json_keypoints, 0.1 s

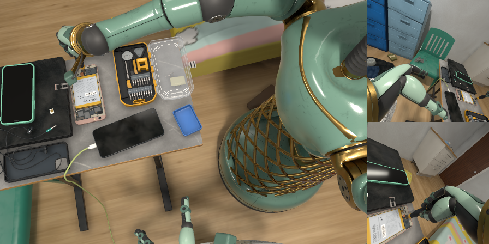R 545 -237 114, 7 -3 -100, 53 -85 6, 5, tips 12 31 104, 20 49 105, 5 48 105. L 425 166 212, 19 -87 -45, -88 -35 32, 81, tips 13 10 103, 18 -89 104, 3 -89 105. Camera 398 200 853, -7 -29 -95, -97 22 0
{"right": {"points": [536.5, -233.8, 233.5, 538.0, -226.6, 113.1, 551.2, -247.7, 114.6], "thumb": [12.1, 30.9, 104.4], "index": [19.7, 49.1, 105.0], "middle": [4.6, 47.7, 105.0]}, "left": {"points": [403.1, 271.1, 265.6, 381.1, 148.6, 227.9, 469.7, 183.8, 195.8], "thumb": [12.7, 10.3, 103.3], "index": [17.8, -89.0, 104.3], "middle": [3.4, -89.5, 105.3]}}

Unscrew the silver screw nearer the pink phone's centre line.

{"right": {"points": [536.8, -233.8, 230.7, 539.5, -228.6, 110.5, 550.1, -245.5, 111.6], "thumb": [13.5, 39.7, 101.6], "index": [19.2, 43.8, 103.2], "middle": [4.6, 44.5, 103.7]}, "left": {"points": [403.1, 271.0, 265.6, 381.1, 148.5, 227.9, 469.7, 183.7, 195.8]}}
